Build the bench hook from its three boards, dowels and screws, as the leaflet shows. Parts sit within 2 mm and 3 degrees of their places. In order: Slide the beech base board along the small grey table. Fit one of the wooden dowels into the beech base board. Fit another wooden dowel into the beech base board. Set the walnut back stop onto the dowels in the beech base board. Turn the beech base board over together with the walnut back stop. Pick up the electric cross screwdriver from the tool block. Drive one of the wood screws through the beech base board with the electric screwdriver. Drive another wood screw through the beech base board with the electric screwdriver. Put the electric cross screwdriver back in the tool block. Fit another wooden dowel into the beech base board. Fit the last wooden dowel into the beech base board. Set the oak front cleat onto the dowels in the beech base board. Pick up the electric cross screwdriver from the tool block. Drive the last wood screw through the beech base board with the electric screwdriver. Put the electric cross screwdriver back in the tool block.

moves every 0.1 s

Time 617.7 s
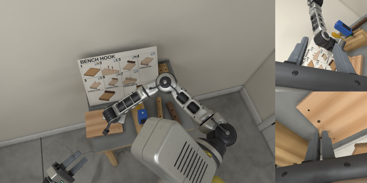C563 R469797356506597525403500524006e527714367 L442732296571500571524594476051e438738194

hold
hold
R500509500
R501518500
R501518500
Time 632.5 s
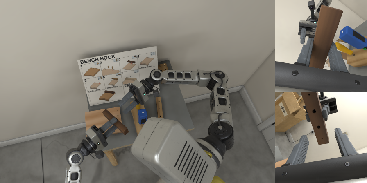C563 R480734348430507429471406518054e590736383 L474736332574509567513595472031e434757228

R534503523519496487500 L494532511492512525500
R534503522522495485500 L494533511492512526500
R534503522523495484500 L493534511492512526500
R534504523522495483500 L492533512492512526500
R534504523522495484500 L492533512492512525500
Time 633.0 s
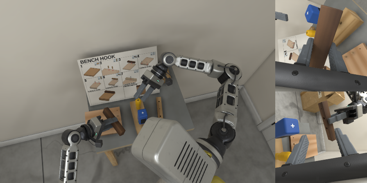C563 R499736360445552435447418479054e599723383 L470754338572554544460583462031e430747246

R532506523523495484500 L491532511492511525500
R530508522523495484500 L490532510492512526500
R528509522522495484500 L489531511493512526500e504479531
R527510522522495484500 L489531512493512525500e507482531
R526510521522495484500 L488530511492512525500
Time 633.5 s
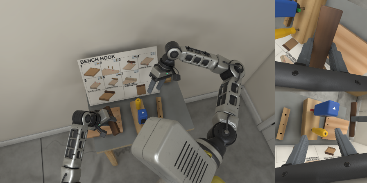C563 R516740373470588462430453446054e599716383 L464772344544588519419548466031e432738263

R525511521522495484500e495490501 L488530511492512526500
R525511522522495484500e498490500 L488529512493512526500
R525510522522495484500 L489530511493512526500
R519506517517496488500 L491535509494509520500
R508502508508498494500 L495542505498505510500
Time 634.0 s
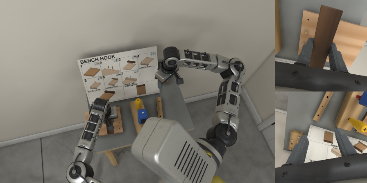C563 R529745384499600498429498430054e598712383 L458789350502600500402502482031e442734280

L499537501
L500518500
hold
hold
hold
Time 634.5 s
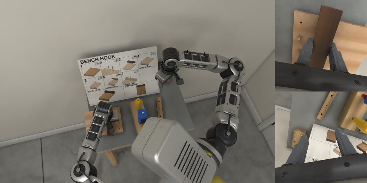C563 R529746384500600500429500429054e598712383 L458799351500600500401500484031e443739280

hold
hold
R500501500
hold
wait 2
L510501507
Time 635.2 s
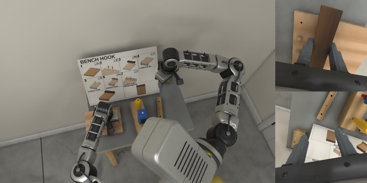C563 R529746384500600500429500429054e598712383 L458799351500600500401500483031e443739280

L519503514
R500500500 L522503516499499500500
L520504515
L516505511
L510507507
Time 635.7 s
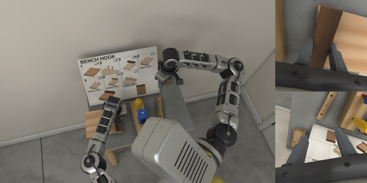C563 R529746384500600499429500429054e597712383 L468801358500600499402500483031e452740288

L504508503
L501510501e502501501
L500511500
L500510500
L500510500
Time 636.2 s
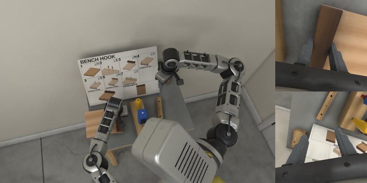C563 R529746384500600500429500429054e597712383 L469805359500600500402500483031e453741289

L500509500
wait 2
L500504500
L500501499500501500500
L501500492500508500500
L501499483500515500500
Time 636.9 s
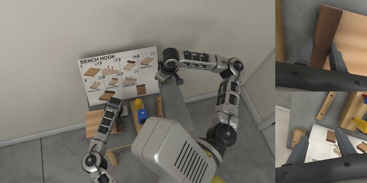C563 R529746384500600499429500430054e597712383 L469805358499600500401499487031e452741288

L500499477500520500500
L499499475500522500500
L498499475500523500500
L497499474500524500500
L495499475500525500500e483495481
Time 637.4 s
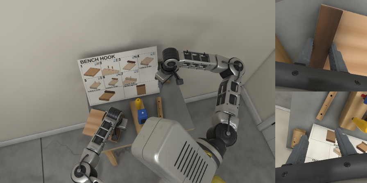C563 R529746384500600499429500429054e597712383 L468805344500600500404500529031e442742277

L493499476500525500500e484493481
L492499477500524500500
L491499477500524500500
L489500479500524501500
L488499481500524501500
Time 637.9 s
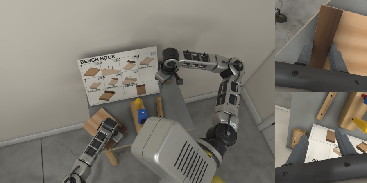C563 R529746384500600499429500429054e598712383 L464805331499600501428499570031e434739266

L487499482500524500500
L487499483500525500500
L487499485500525500500
L486499487500524500500
L485499489500524500500
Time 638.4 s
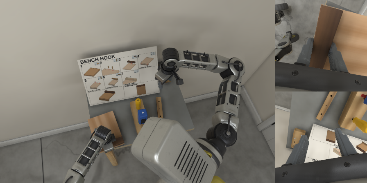C563 R529746384500600499429500429054e598712383 L456805322500600500468500595031e429737256

L485499490500525500500
L486499492500525500500e495492490
L486500494500524500500e496492492
L486500496500524500500
L487499498500525500500
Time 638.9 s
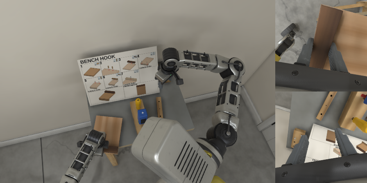C563 R529746384500600499429500429054e597712383 L448805318500600501515500599031e427733251

L489499500500525500500
L490499501500525500500
L491499503500525500500
L492499505500524500500
L495499506500524500500
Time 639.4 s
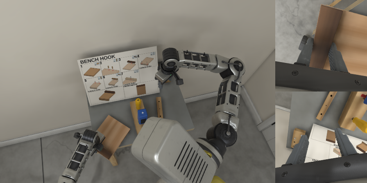C563 R529746384500600499429500429054e597712383 L443805319500600500559500581031e427732251

L497499508500525500500
L499499509500524500500
L501499510500523500500e502496509
L503499510500521500500e502495509
L504499509500518500500
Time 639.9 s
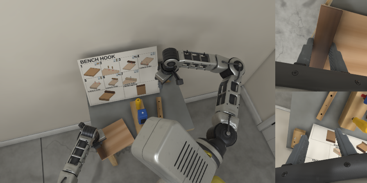C563 R529746384500600499429500430054e597712383 L443805324500600500588500548031e428731256

L503500505500510500500
L501499501500503500500
hold
hold
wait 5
L500498500500500500513
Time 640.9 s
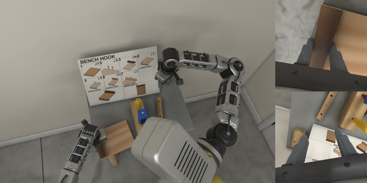C563 R529746384500600499429500429054e597712383 L443805326500600500592500540031e429731257

hold
hold
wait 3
L500496500
L500489500
L501485498
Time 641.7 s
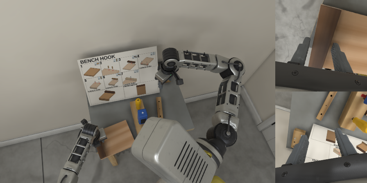C563 R529746384500600499429500429054e597712383 L443802326500600500592500540044e428730257

L502486495
L503490495
L501495497
hold
L500500500
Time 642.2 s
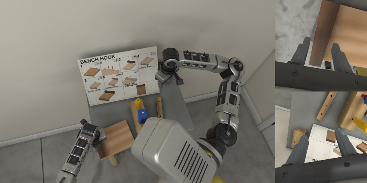C563 R529746384500600499429500429054e597712383 L444798324500600500592500540044e427728255

L500500500500500500460
L500500500500500500460
L500500500500500500460
L500500500500500500486
L500501500
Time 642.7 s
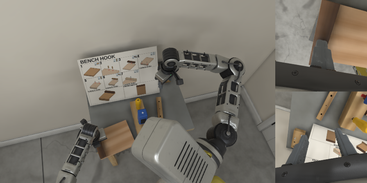C563 R529746384500600499429500429054e597712383 L444798324500600500592500540000e427728255

L500507500
L500513500
L500516500
L500516500
L500522500
